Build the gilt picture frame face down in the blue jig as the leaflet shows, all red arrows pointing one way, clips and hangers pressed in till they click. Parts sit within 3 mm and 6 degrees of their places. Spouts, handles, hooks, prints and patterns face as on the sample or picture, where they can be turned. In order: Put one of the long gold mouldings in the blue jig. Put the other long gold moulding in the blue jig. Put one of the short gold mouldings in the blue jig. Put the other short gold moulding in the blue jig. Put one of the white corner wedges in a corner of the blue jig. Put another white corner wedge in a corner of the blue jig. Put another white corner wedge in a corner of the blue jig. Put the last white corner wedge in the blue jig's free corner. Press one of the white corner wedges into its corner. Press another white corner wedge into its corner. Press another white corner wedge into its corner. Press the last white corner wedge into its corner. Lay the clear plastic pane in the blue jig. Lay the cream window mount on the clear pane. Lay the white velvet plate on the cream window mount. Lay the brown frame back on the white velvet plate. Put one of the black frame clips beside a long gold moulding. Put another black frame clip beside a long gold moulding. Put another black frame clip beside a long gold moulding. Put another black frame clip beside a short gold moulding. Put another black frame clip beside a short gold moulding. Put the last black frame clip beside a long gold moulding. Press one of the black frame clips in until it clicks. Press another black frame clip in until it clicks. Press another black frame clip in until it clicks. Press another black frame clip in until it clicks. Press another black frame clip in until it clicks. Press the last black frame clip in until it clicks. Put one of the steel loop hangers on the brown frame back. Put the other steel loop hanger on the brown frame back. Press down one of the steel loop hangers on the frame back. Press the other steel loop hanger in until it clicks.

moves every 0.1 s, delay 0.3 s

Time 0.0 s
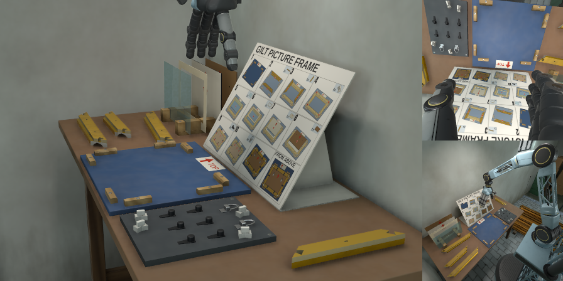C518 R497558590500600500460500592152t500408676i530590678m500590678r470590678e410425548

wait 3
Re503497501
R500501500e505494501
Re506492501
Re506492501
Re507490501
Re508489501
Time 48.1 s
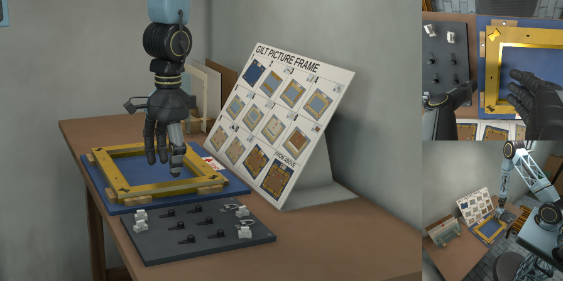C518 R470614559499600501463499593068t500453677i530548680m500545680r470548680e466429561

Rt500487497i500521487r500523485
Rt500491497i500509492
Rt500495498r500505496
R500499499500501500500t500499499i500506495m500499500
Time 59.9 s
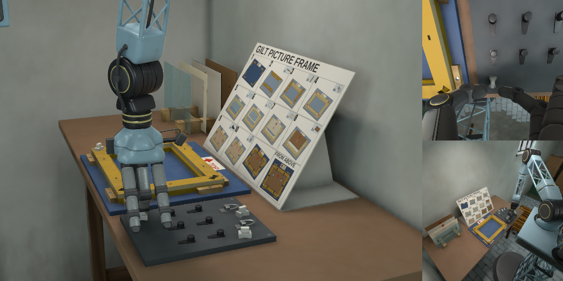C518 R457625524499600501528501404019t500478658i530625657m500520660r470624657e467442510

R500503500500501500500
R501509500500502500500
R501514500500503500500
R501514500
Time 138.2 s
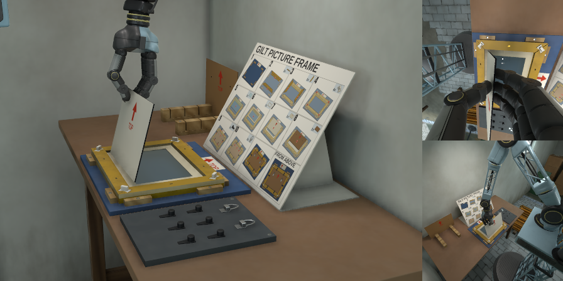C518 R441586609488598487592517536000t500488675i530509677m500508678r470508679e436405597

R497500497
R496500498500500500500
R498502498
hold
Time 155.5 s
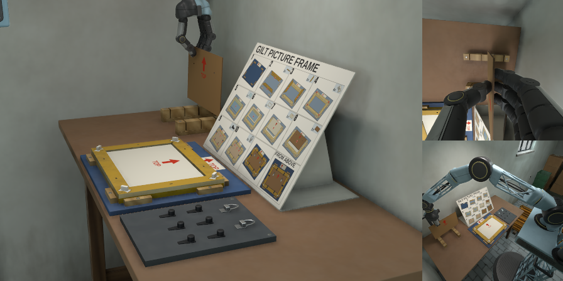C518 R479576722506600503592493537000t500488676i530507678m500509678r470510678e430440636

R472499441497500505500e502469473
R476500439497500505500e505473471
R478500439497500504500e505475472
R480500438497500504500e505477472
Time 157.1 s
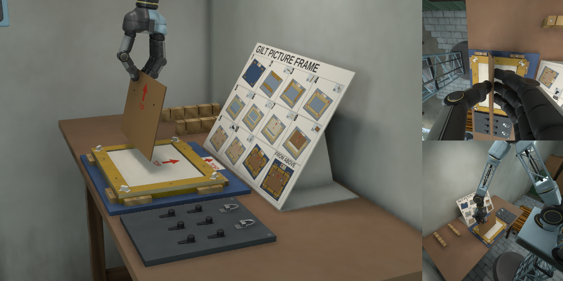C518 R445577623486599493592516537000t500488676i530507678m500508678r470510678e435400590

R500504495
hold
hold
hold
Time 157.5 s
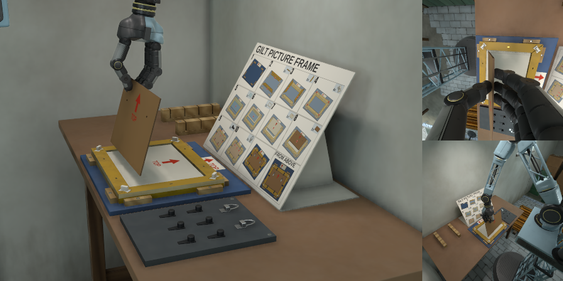C518 R443579608482598491591519537000t500488676i530507678m500508678r470510678e439401584

hold
hold
R499499500
hold
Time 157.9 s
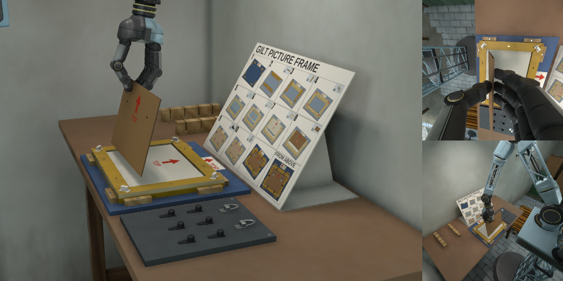C518 R444580608483598491591520537000t500488676i530507678m500508678r470510678e439401584

R500500501
hold
hold
R498506501497502501500
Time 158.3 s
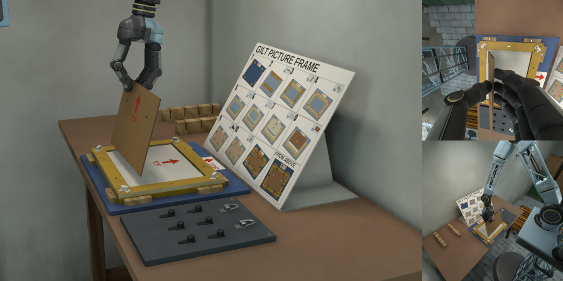C518 R443579608483598491591520537000t500488676i530507678m500508678r470510678e439401584

R496512503495503502500
R496516503496503502500
R497514503497501501500
R498508503
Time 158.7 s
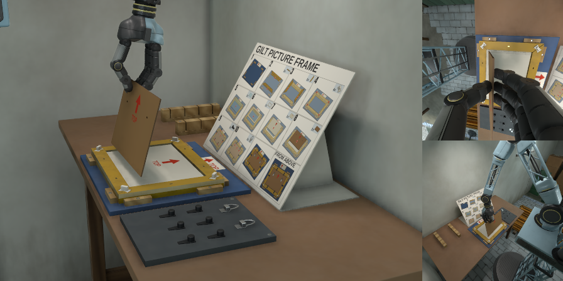C518 R443580608482598490591520536000t500488676i530507678m500508678r470510678e439402585

R498502504500500500500e503504501
R499500502501501500500i500491497m500485493
R501501496502501501500
R501501495503501501500
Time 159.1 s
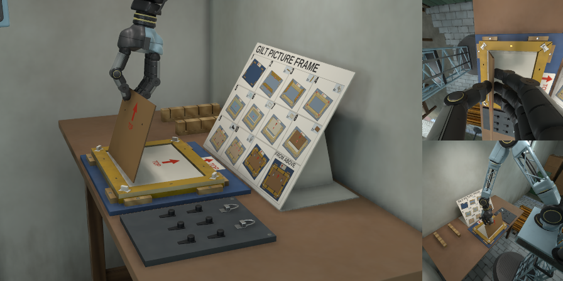C518 R442586609480597486592524533000t500488676i530507678m500508678r470510678e441407591

R501501495
R499500496501500501500
hold
R499500498500500500500
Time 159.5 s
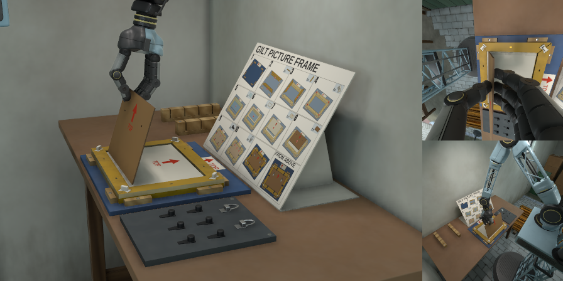C518 R442586609479597489592524532000t500488676i530507678m500508678r470510678e444407587

R499501499
hold
hold
hold
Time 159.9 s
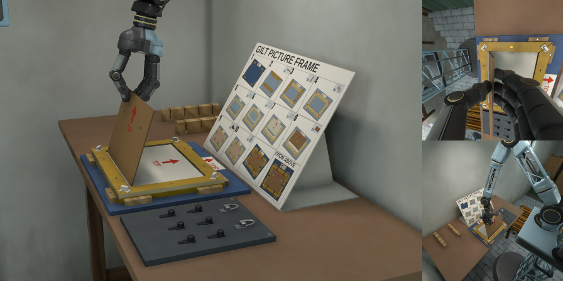C518 R442586608478597490592524532000t500488676i530507679m500508678r470510678e445408586

hold
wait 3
R499501499500498499500t500510495i500495498m500492496r500494497
R498501499501496499500t500501500i500499500m500499500r500499500
R498503499501497498500t500499500i500501500m500501500r500501500
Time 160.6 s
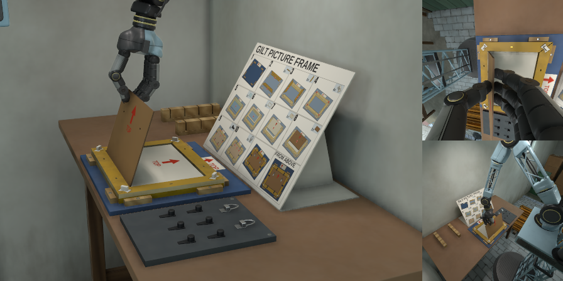C518 R442587608478597490592524532000t500488676i530507679m500508678r470510678e445408586

R499505499
R500508500500499498500t500499500i500500499m500501500r500502500
R502509500501499497500i500501500m500501500
R504510501501500497500t500495500i500505500m500505500r500505500
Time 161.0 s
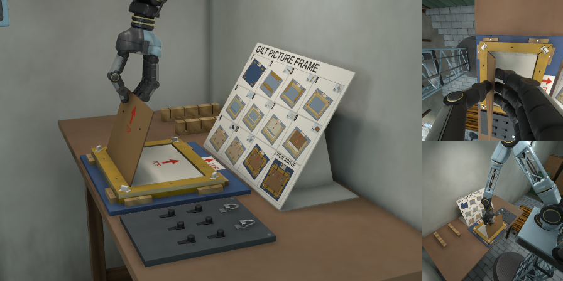C518 R441587607480598491591521536000t500486676i530509679m500510678r470511678e444407586

R508512503501500497500t500491499i500511499m500509499r500508500
R512514504501500497500t500488500i500513499m500511500r500511501
R513515505501500498500t500488500i500513499m500512500r500512500
R513516505502500498500t500489500i500511500m500511500r500512500
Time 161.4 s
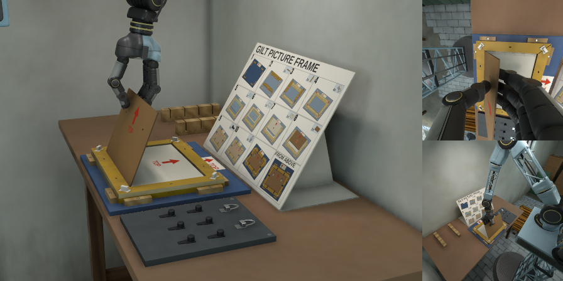C518 R442591608484598492591518536006t500483676i530512679m500513678r470514678e444409590

R513517505502500497500t500489500i500511500m500511500r500512500
R512518504501500497500t500488500i500511500m500512500r500512500
R512518505501500497500t500488500i500511500m500514500r500512500
R511519504501500498500t500488500i500511500m500516499r500512500
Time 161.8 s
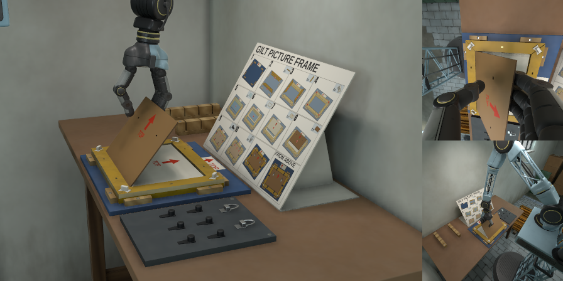C518 R448598610487599494592515537034t500470676i530528678m500527678r470528678e447415593

R511519503501500498500t500488500i500511500r500511500
R510520504t500488500i500513500m500509500r500511500
R508520504t500488500i500516500m500508501r500511500
R507521503t500490500m500507501r500509500
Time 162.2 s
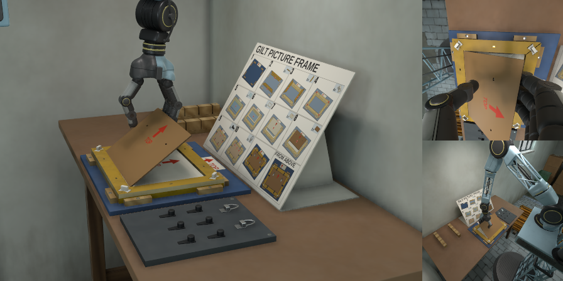C518 R453605612489599495592512537064t500457676i530541678m500544678r470543678e450421597

R507520502501500500500t500494500i500505500m500505500r500507500
R506518502i500499500r500503500
R504514501
R503511501r500499500
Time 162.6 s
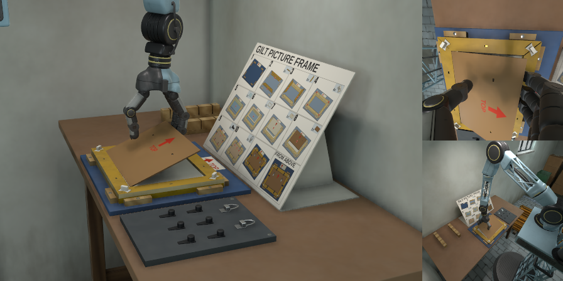C518 R456614613490599495592511537087t500444676i530557678m500554679r470555678e454430600

R502510501
R502507501
R504502501r500499500
R504500501
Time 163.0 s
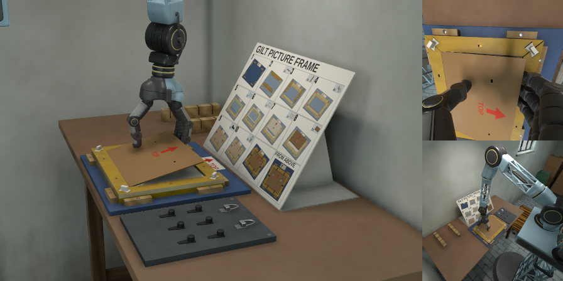C518 R458620614490599496592511537090t500443676i530556678m500556678r470557678e457436601

R505500501
R505501502
R506502502
R506503503i500503500
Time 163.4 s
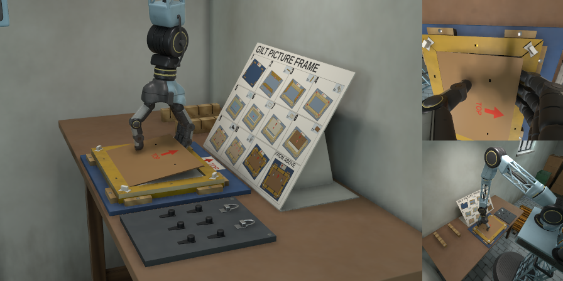C518 R459621614490599496592511537089t500443676i530555678m500555678r470555678e457438601

R507503503m500505500r500505500
Ri500507500r500507500
R505502502m500509500r500509500
Ri500510500m500510500r500511500
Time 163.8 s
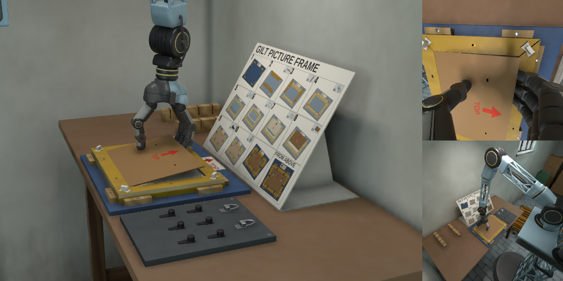C518 R460621615490599496592511537085t500442676i530550678m500550678r470550678e458438601

Ri500511500m500511500r500512500
Ri500507500m500507500
R500501500
R501495500i500502501m500503501
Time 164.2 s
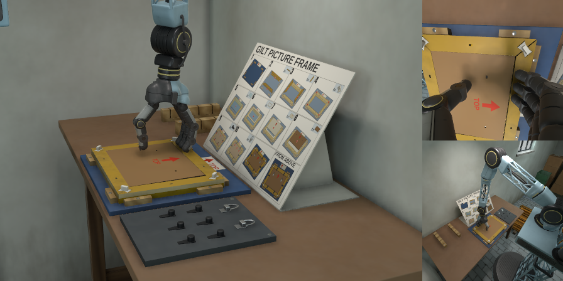C518 R462621615491599496592510537090t500442676i530556678m500556678r470555678e458438601

R501487500
R500481500i500497500m500497500r500497500
R499481500i500495500m500495500r500495500
R499489500
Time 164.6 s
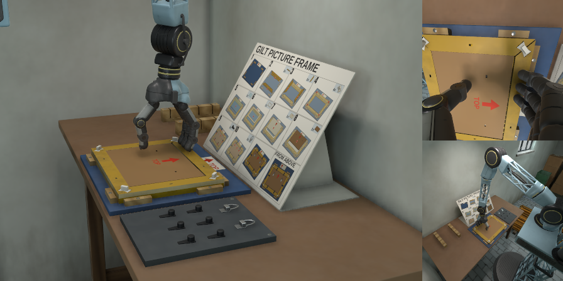C518 R462620616491599496592510537095t500443676i530561678m500561678r470561678e458438601

Rm500497500
hold
hold
hold
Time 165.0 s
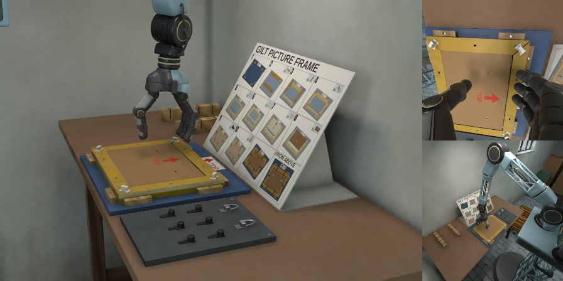C518 R462614616490599496592510537091t500443676i530557678m500557678r470556678e456432598

Rt500495501i500510501m500505501r500509501
Rt500487503i500527498m500516502r500530499
Rt500472501i500553488m500525501r500549491
Rt500471499i500549484m500523500r500546487
Ri500536483m500519498r500535483
